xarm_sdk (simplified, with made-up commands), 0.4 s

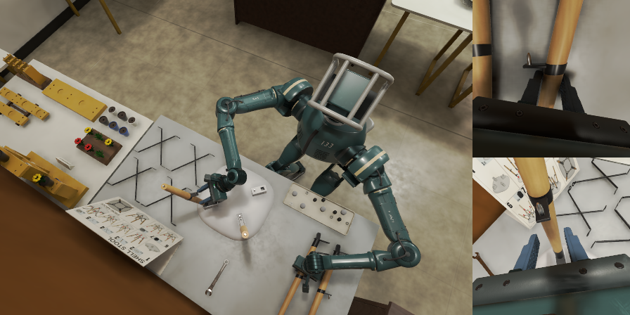R 634 -108 943, 73 -29 -61, -37 -93 1, 42. L 457 383 734, 15 7 -99, 37 -93 -1, 32. Base. Camera 631 250 2003, -19 -36 -91, -81 58 -6
right.set_servo_cartesian([633.6, -107.9, 942.7, 179.5, -52.2, -21.1])
right.set_gripper_position(327)
left.set_servo_cartesian([457.1, 383.3, 733.7, -179.5, -9.5, 21.4])
left.set_gripper_position(245)
base.move(0.0, 0.0, 0.0)

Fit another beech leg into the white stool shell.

right.set_servo_cartesian([632.6, -106.0, 943.3, 180.1, -51.8, -19.8])
left.set_servo_cartesian([457.1, 383.2, 740.7, -179.5, -9.5, 21.3])
left.set_gripper_position(6)
